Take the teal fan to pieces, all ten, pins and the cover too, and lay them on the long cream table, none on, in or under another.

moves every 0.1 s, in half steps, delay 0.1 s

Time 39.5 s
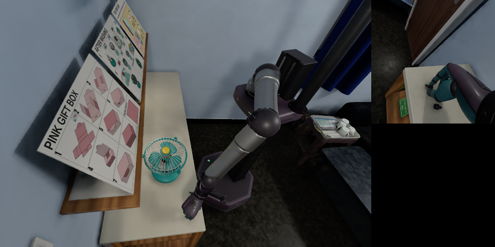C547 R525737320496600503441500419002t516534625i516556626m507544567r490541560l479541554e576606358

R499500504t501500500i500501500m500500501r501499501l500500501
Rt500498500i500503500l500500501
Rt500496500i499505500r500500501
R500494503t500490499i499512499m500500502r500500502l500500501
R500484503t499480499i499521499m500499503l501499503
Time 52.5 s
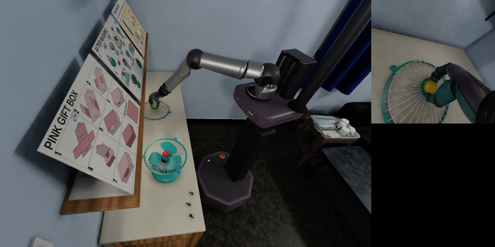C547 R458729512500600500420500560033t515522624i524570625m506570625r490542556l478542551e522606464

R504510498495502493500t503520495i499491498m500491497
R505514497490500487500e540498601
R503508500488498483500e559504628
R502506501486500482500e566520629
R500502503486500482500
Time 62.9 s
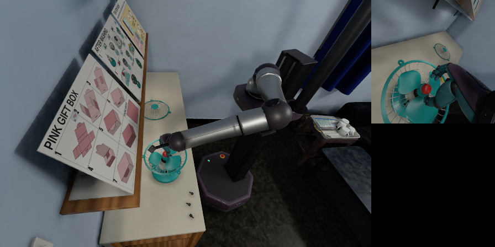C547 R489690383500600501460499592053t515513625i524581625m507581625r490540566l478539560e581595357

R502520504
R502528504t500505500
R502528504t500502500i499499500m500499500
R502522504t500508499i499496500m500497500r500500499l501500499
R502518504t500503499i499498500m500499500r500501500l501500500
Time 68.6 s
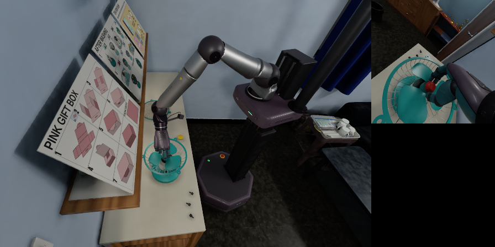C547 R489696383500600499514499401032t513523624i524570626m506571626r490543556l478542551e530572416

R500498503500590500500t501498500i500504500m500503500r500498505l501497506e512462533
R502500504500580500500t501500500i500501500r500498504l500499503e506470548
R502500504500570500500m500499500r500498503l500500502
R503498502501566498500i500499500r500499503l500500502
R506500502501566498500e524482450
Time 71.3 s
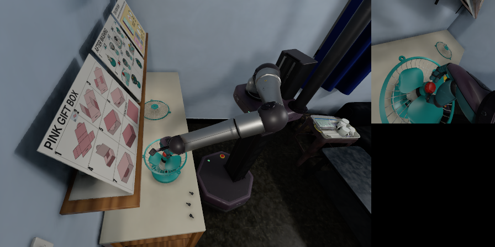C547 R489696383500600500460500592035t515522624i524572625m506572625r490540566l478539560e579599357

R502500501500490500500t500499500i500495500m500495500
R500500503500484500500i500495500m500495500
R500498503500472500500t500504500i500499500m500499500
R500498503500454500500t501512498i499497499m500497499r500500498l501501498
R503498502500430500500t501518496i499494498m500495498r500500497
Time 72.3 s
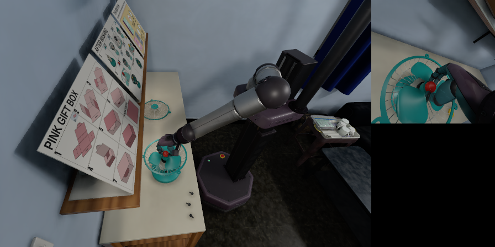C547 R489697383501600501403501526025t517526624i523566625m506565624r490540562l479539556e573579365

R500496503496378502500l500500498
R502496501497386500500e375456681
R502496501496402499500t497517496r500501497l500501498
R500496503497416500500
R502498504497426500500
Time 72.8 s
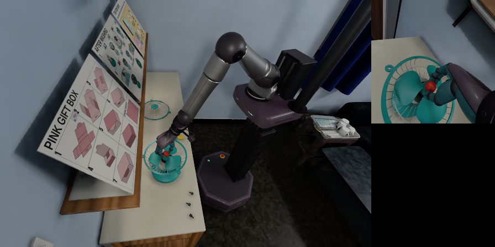C547 R489697383500600501417501444025t516526624i523566625m506566625r490540558l479540553e543563400

R499496504497430500500
R499496504497434500500t499516496r500501499l500501499e462516597
R496496505497436500500e480518532
R499498504500436500500e495520471
R500498503501430498500r499502499
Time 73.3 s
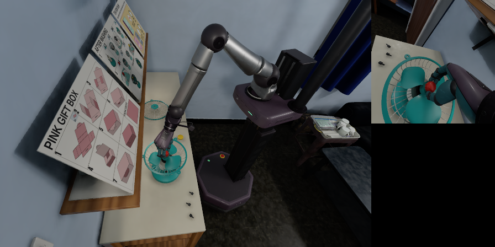C547 R489696383500600499455499411025t515526624i523566625m506566625r490542556l478541551e533564423

R500498503501410498500
R499496504501396498500
R501498506501406498500
R501498506501432498500
R501498506500464500500
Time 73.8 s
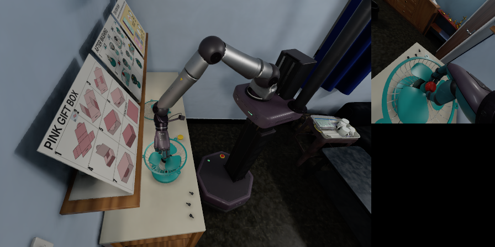C547 R489696383501600500519500402025t515526624i523566625m506566625r490543556l478541551e531572415

Rt500514496i500493498
R499498504500496500500t500512497i500494498m500494498
Rt501511497
Rt501512497i499493498m499493498
Rt500509498i499494499m499495499
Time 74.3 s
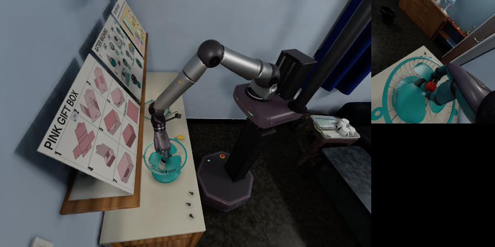C547 R489696383501600500530500405025t515527624i524567625m506567625r490543556l478541551e530575414

R500494503500504500500t500503500i500498500m500498500
R500492503500512500500t500499500i500501500m501501500
R500494503500524500500t500496500i500503500m501503500
R500494503499540502500t500494499i500505499m500505499
R502496501499568502500t500493500i499507500m500506499r500499502l500499504
R502498501499590502500t500496500i499504500m500504500r500498506l500499503
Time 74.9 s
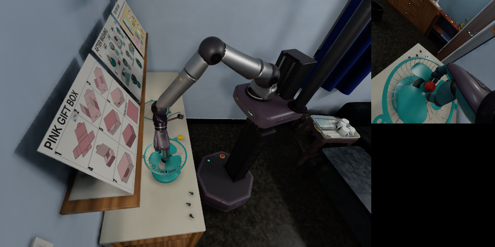C547 R489696383501600500514500401034t515522624i524571625m507571625r490543556l478541551e531572415

R503498502500594500500m500502500r500498504l501498506
R503498502500586500500r500498506l501499504e510466536
R503498502500578500500r500499505l500500503
R503500502501574498500l500500502e516480490
R506502502501574498500e534484422
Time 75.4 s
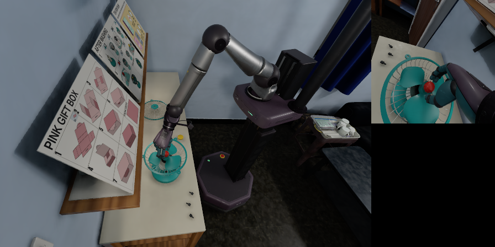C547 R489695383500600499450499413040t514519624i523574625m507574625r490540564l478540558e534564421

R504500501501574498500r500500501l501500501e554492370
R503498500502578501500r500500501l501500501
R497496500500588503500
R499496502502602504500
R498498503503614502500
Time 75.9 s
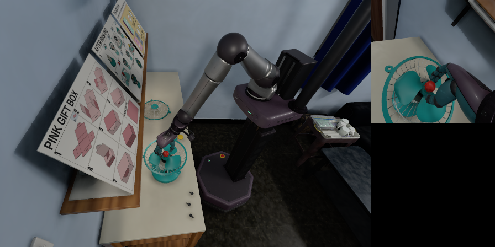C547 R489696383501600499410501457040t515519624i523574625m507575625r490540566l479539559e544562399

R500498500503624502500
R500496497500628503500
R499494494499630504500e645628362
R499492492499630504500
R497494495502628504500
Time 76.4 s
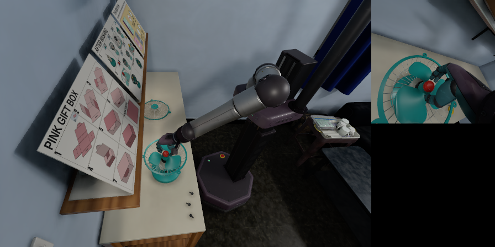C547 R490696384501600499412502548040t515519624i523574625m507575625r490540566l479539559e573578365

R498498496503608502500
R498500499504578501500
R498500499503544500500
R499500502502520501500
hold
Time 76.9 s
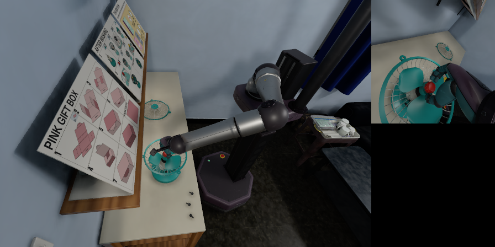C547 R489696383500600500459500591040t515519624i523574625m507575625r490540566l479539559e579597358

hold
hold
hold
R500498503500496500500t500504500i500497500m500497500
R500498503500494500500t500505500i500495500m500490500
R502498501500492500500m500495500
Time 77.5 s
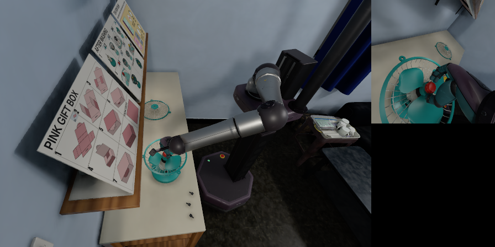C547 R489696383499600500459499591037t515521624i523573625m507573625r490540566l479539559e579598358

R502498501500488500500t500504500i500495500m500495500
R500498503500476500500t500499500i500495500m500497500
R500498503500462500500t500501500i500499500m500499500
R500498503500438500500t501506498i500499499m500498499r500500499l500500499
R500498503500416500500t501513497i500497499m499496498r500500497l500500497
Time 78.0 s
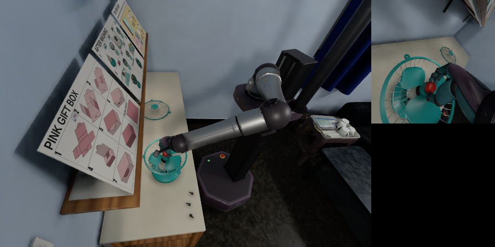C547 R489696383500600500444499583029t515523625i523567625m507566625r490540566l479539559e580595358

R501498506498394499500m499495498
R501498508500380500500t500512497i499496499m500494498r500500497l501501497
R501498508499372502500t499514497i499495499m500494498r500500497l501501498
R501498506499370502500t498515496m500494498l501501498e350388651
R502496504497374500500r500500497l500500498
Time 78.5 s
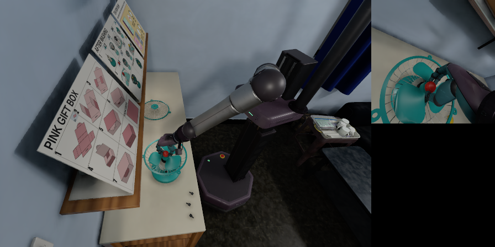C547 R489697383500600501401500514025t518525624i523566625m506565624r490540562l479540555e569575368

R502496501497380500500l500500498
R500496503496394499500t496514496i499494498r500501497l500500498
R500496503497408500500t497513497l500501498e411486654
R502496504497420500500
R499496504497426500500r500501498l500501498
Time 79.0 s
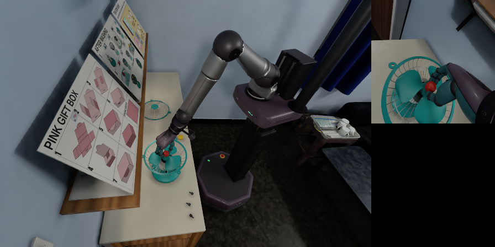C547 R489696383500600500422500437025t515526624i523566625m506566625r490541558l478541552e541563403

R498496506498428499500e459514590
R498496506498426499500e479520527
R499496504500426500500r500502499
R499496504500414500500t499516496i499493498m500491497
R499496504500396500500
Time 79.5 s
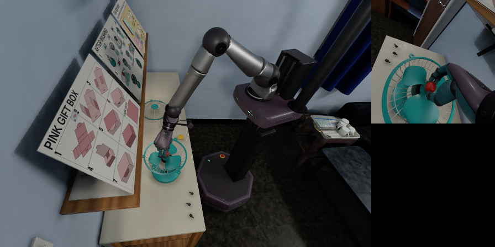C547 R489696382500600499468499405025t515526624i523566625m506566625r490542556l478542551e534565417

R499496507501398498500
R499498507501418498500
R499498507501448498500
hold
hold
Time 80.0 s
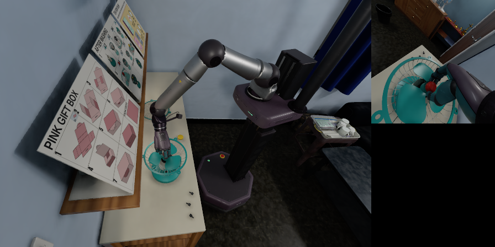C547 R489696383500600499529499404024t514527624i523566625m506566625r490543556l478542551e531574413

R499498504
hold
Rt501514497
R499496504502504501500t501507499i500497500m500495499
R499494504502508501500t500499500i500501500m500501500
R499492504500518500500t500498500i500502500m500502500
R499494504500530500500t500496500i500504500m500504500
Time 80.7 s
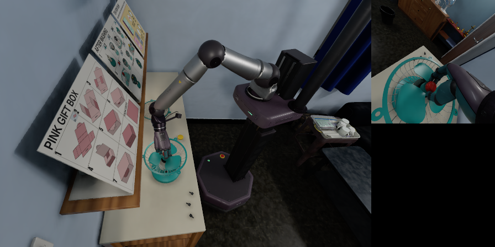C547 R489696383500600500529500404026t514526624i524567625m506567626r490543556l478542551e531574412

R499496502500554500500t500494500i500506500m500506499r500498502l500499502
R498498499500582500500t501495500i500507500m500506499r500499504l500499503
R500498500500596500500m500503500r500498507l501498506
R503498502500594500500i500501500l500499504
R503498502500588500500t501499500r500500504e511466531
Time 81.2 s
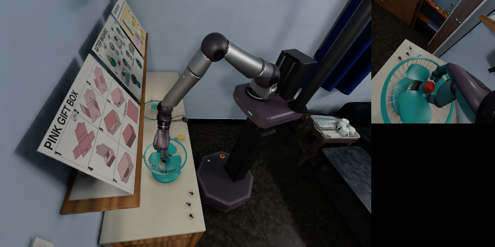C547 R489695383501600499485500401040t514520624i524575625m506575625r490542560l478540554e533568415

R505500504500582500500r500500502l500500502
R505500504501580498500r500500502e528482455
R505500504503576500500e550492389
R503500500502578501500r500500502l500500502e572504348
R500498500502588504500r500499501
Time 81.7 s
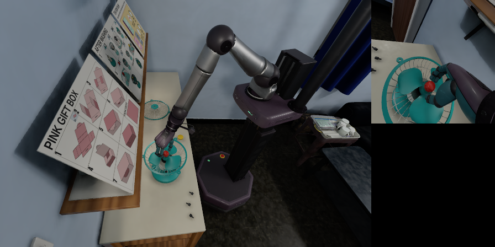C547 R489696383502600499429501429040t515520624i524574625m506574626r490541564l478540558e538562411

R499496502500602503500r500499501
R498496503502614501500l501499501
R499496502502624501500
R498496499503628502500
R499494494502630504500e642620362
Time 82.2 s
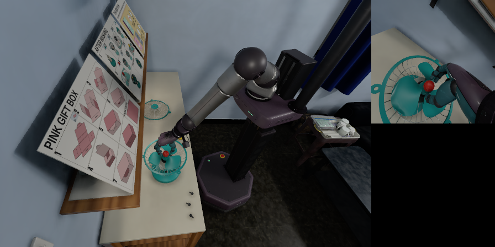C547 R489696384502600500400502499040t515520624i524574625m506574626r490540566l479539560e559568379

R499494492501630506500
R498494493502630504500
R498498496503610502500
R500500497502580501500
R500502500502546501500
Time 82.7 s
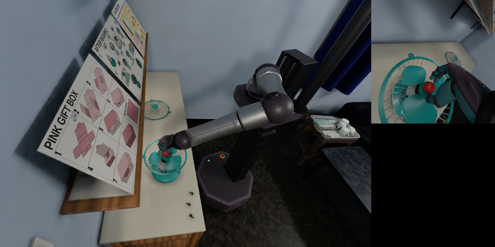C547 R490696383500600499442501582040t515520624i524574625m506574626r490540566l479539560e579592359

R499500502502522501500
hold
hold
hold
hold
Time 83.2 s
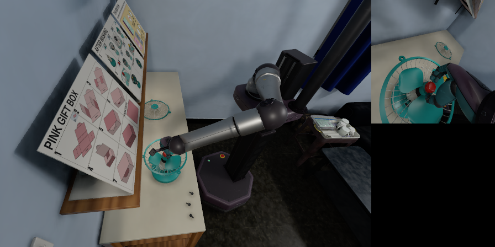C547 R489696383500600500460499592040t515520624i524574625m506574626r490540566l479539560e578596358

R500498503500496500500t500502500i500498500m500497499
R500498503500494500500t500505500i500491500m500494499
R500498503500492500500i500494500m500495500
R500498503499488502500t500504500i500496500m500496500
R500498503500476500500t500499500i500497500m500496500
R502498504500462500500t500502500i500499500m500499500
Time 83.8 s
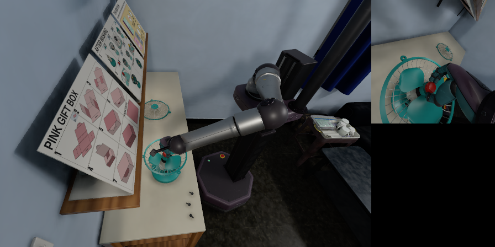C547 R489696383500600500456499590030t515523624i524568625m506569625r490540566l479539560e578596358

R500498503500438500500t500507498i500497499m500498499r500501499l500501498
R502498501499416502500t501514497i499495498m500496498r500500497l500500497
R502498504500394500500t501517496i499493498m500494498l501500497
R502498507500380500500r500500497l501500497
R501498508500372500500t499515496i499493498m500494498r500500497
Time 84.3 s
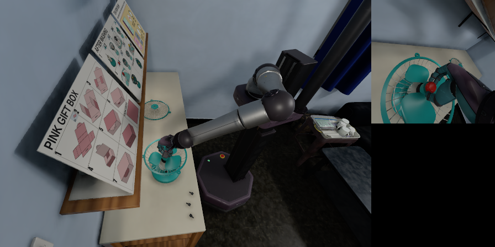C547 R489696383500600500419500559025t517526624i523565624m506566624r490540564l479539557e578585360

R501498506499370502500l500500498e356394644
R502496504497374500500r500500497l500500498
R502496504497380500500t497515496m500496499l500500498e366444672
R502496504497390500500
R502496504497402500500t496515496i499492498m500495498r499501497l500501498e409486650
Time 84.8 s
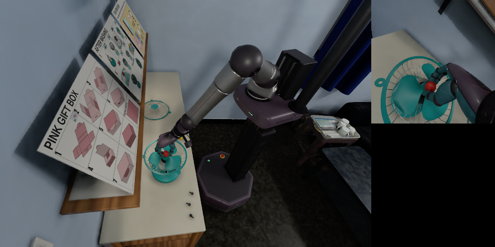C547 R489696383500600501405500469024t518526624i524566625m506565624r491540560l479539554e551565389

R502496504497412500500
R499496504497416500500e442508615
R496496505497416500500e463520560
R496496505498414499500t500514497m500493498r500502499l500501499
R498496503501404498500
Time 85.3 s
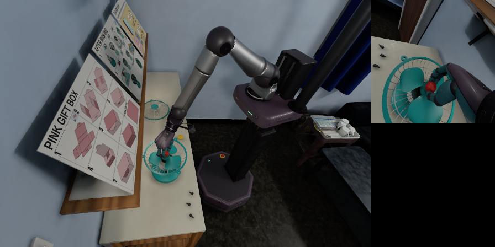C547 R489696382499600499447499415024t515526624i524565625m506566624r490541557l479540552e536564414

R499496504501390498500
R499498507501392498500
R499498507501414498500
R499498507501446498500
R499498507500474500500
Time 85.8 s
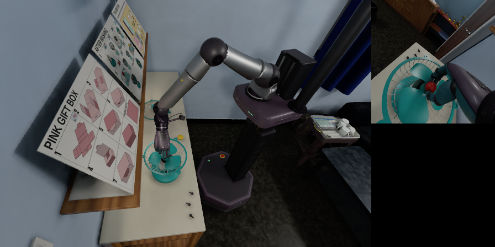C547 R489696383500600500519500402024t515526624i524565625m506566625r490542556l478541551e532573411

R499498504500490500500
R499498504
hold
hold
R499496504500504500500t500507498i499496499m500496498
R499492504500510500500t500499500i500499500m500499500
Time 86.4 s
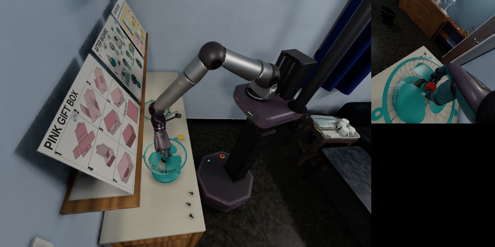C547 R489696383501600500530500405024t515527624i524565625m506566625r490542556l478541551e531575411

R499492504500524500500t500498500i500502500m500502500
R500494503500540500500t500496500i500504500m500504500
R499496502499566502500t500494500i500506500m500506500r500499502l500499501
R500498500499590502500i499507500m500506500r500499504l501497503
R502498501500600500500i500504500m500503500l501498505
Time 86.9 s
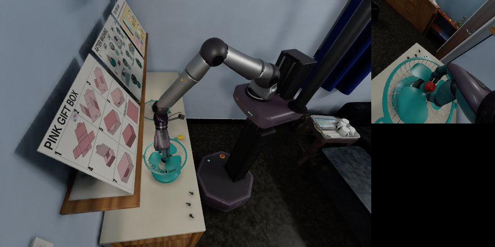C547 R489695383501600500509500400033t515523624i524570625m506571625r490542556l478541551e532571412

R502498504500598500500r500499506e514458524
R502498504500592500500
R503500505501588498500r500499505l500501503e526476470
R508502503501584498500r500500502l500500503e550490402
R504500501503586500500r500500502l500500502e574504355
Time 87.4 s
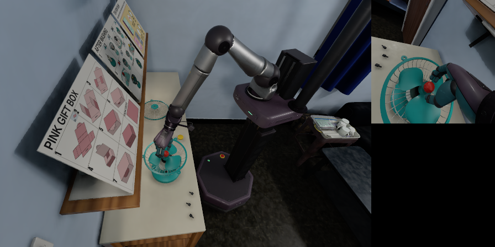C547 R489695383501600499440499420040t515519624i524574625m506574625r490540564l479539557e536563414

R501498498503594502500l500500502
R497496500503606502500
R499498502503618502500
R499498502500626503500
R501496498500628503500
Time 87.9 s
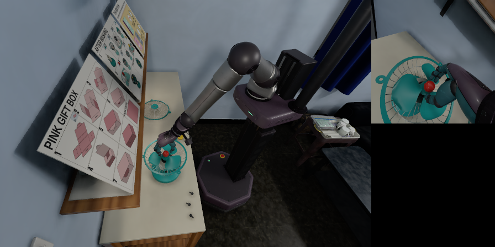C547 R489696384501600500402501482040t515519624i524574625m506574625r490540566l478539560e555565384

R501494496500630503500e628612377
R501494493500630503500
R499496494503628502500
R498498496503606502500
R498502499504578501500
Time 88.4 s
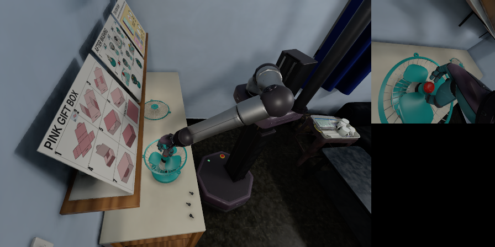C547 R490695383500600499430501572040t515519624i524574625m506574625r490540566l478539560e578587360

R500502500502544501500
R499500502502520501500
R499498502500506500500
hold
hold
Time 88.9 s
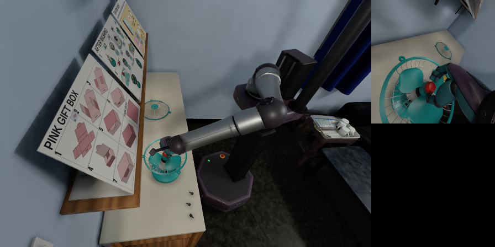C547 R489696383499600500461500592040t515519624i524574625m506574625r490540566l478539560e577595359

R502498501
hold
Rt500505500i500495500m500495500
R500498503500496500500
R500498503500492500500m500495500
R500498503500490500500t500504500i500496500m500495500
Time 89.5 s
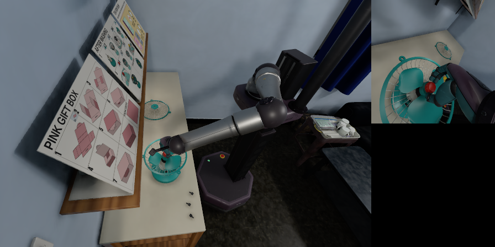C547 R489696383500600500459500591032t515523624i524570625m506570625r490540566l478539560e577595359

R500498503499484502500t500499500i500496500m500495500
R502498504500474500500t500499500i500498500m500499500
R502500504500456500500t500506499i499499500m500499499l501500499
R502500504500432500500t501513497i499497499m500496498r500500497l501500497
R500500503499408502500t501517496i499495498m500494497
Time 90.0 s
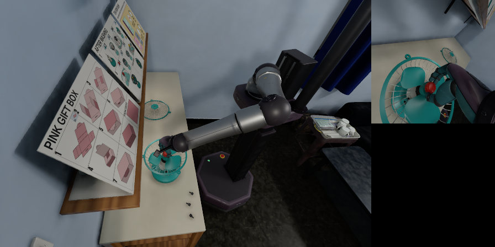C547 R489696383500600500442500581028t515524624i524567625m506566625r490540566l479539559e579592359

R501498506500388500500t501516496i499494498r500500497
R499498507500376500500r500500497l500500498
R501498506500372500500t500515496l500500498
R501496506499370502500r500500497l501500498e363406641
R500496503496374502500t498515496r500500497l501501498
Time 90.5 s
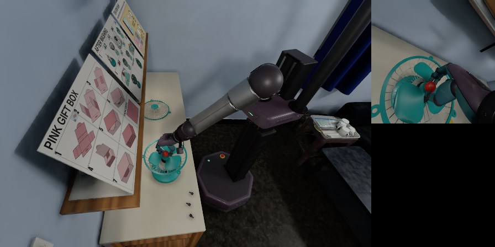C547 R489696383501600501400501509025t518525624i523566625m507565624r490540561l479540555e567573370

R502496501496378502500
R502496501497390500500t497515496r500501497l500500498
R502496501497402500500l500500498
R500496503497408500500e432502628
R498496503497408500500e455516569
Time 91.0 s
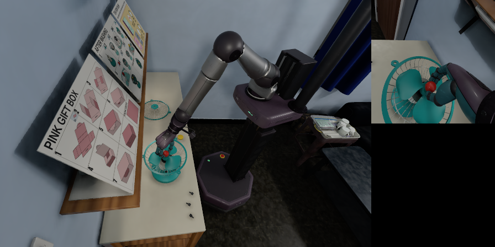C547 R489696383500600501427500431025t516526624i523567625m507566624r491541557l479540552e542563402

R498496503498406499500m499494498r499501499l500501499e473530522
R500496503498398499500
R500496503500386497500
R501496506501388498500r500502499l500501499
R501496506501410498500
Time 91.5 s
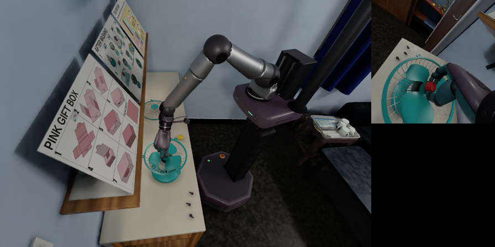C547 R489696383500600499496499400025t516526624i523567625m506566624r490542556l478541551e534569410

R501496506501442498500t499515496i500492498m500493498
R501498506500472500500
hold
R502498504500498500500
hold
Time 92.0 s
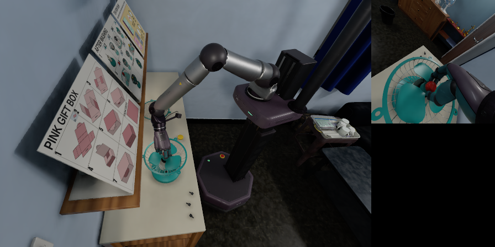C547 R489696383500600500530500404025t515527624i524567625m506567625r490543556l478542550e532575408

R500498503
R500496503t500508498i499496499m500495498
R500494503500504500500t500501500i500499500m500499500
R500492503500514500500t500498500i500502500m500502500
R500492503500528500500t500496500i500504500m500504500
R500494503499550502500t500495500i500505500m500504500
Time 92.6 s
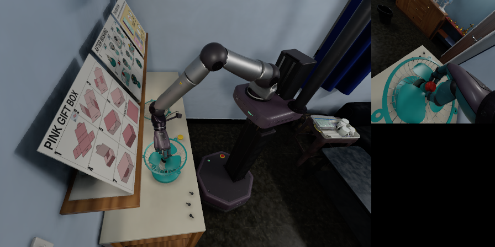C547 R489695383501600500525500403028t515525624i524569625m506569625r490543556l478542550e532575408

R500498500499576502500t500496500
R502498501499596502500m500503500r500498502l500499502
R502498501500604500500t500498500r500499504l500499503
R503498502500604500500r500498507l501498506e519458515
R505500504501600498500i499501500m501501500l500499503e528470481
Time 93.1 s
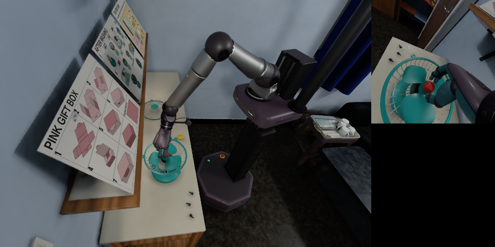C547 R489695383500600499464499407037t514521624i524573625m506573625r490542558l478541553e536566411

R506502505501596498500r500500504e546486422
R505502504501594498500r500500502l500500502e574504365
R502498501502600501500r500500502
R500496500503610502500
R499496502503620502500r500500502l500500502
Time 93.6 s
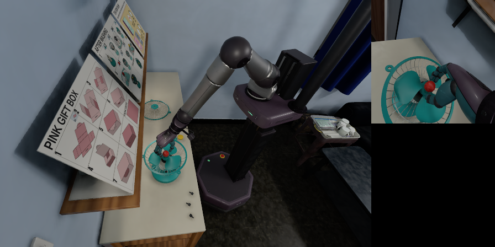C547 R489695383501600499410501456039t514520624i523574625m507574625r490541564l478540557e547564395

R500498500502626501500r500499501
R501498498500628503500r500499501
R501496496500628503500e619604385
R499496494502630504500l501499501
R499496494503628502500e541602448
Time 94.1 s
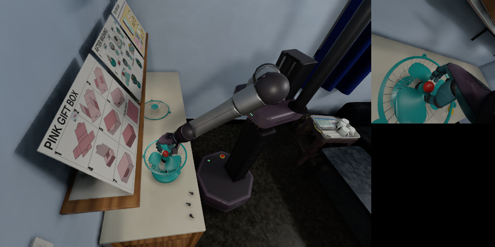C547 R489695384501600499412501548039t514520624i523574625m507574625r490540566l478540559e572577366

R501500496502608501500
R501502498502578501500
R499502502503544500500
hold
R499498502500506500500
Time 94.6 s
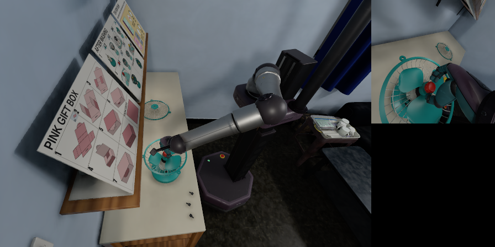C547 R489696383500600500459500591039t514520624i523574625m507574625r490540566l479539560e576592360

hold
hold
R502498501500496500500t501503500i500497500m500497500
R502498501500494500500t501504500i500496500m500495500
R502498501500490500500i500496500
R500500503500488500500t500503500i500496500m500495500
